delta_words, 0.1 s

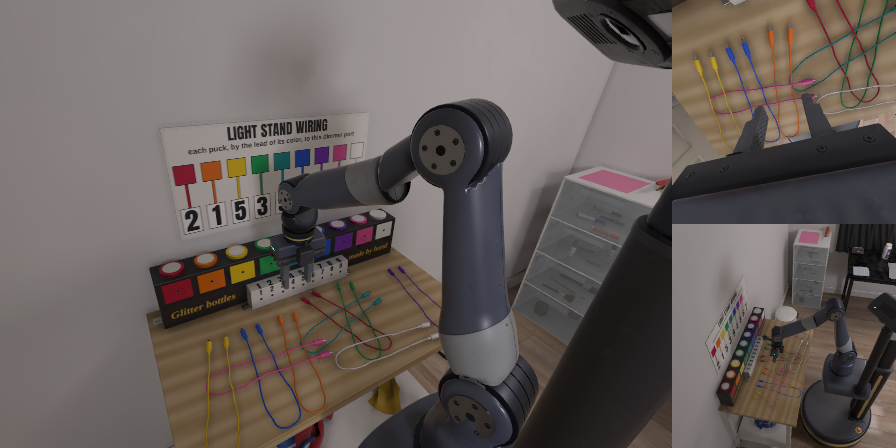R -64 502 630, -4 100 7, 86 0 51, 44. Base. Camera 712, 3 49 87, 100 -5 0

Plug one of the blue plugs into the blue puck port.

R left 42 down 44 away 14 tipaway 3 tipleft 2 close 14 B500500500
